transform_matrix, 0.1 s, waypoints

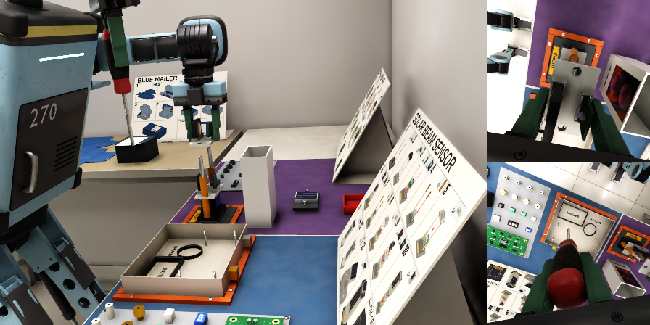R 384 -228 401, 2 1 -100, -57 82 0, 29. L 420 60 204, -3 1 -100, 100 0 -3, 47. Base. Camera 723 -927 428, -21 94 -28, 98 19 -9
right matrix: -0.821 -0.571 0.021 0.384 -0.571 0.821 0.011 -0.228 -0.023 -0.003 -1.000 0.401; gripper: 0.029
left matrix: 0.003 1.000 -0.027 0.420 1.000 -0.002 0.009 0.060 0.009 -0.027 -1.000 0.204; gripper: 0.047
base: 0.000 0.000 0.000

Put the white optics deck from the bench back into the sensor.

right matrix: -0.816 -0.578 0.021 0.384 -0.578 0.816 0.011 -0.228 -0.024 -0.003 -1.000 0.400; gripper: 0.000
left matrix: 0.002 1.000 0.026 0.420 1.000 -0.002 0.009 0.057 0.009 0.026 -1.000 0.191; gripper: 0.043
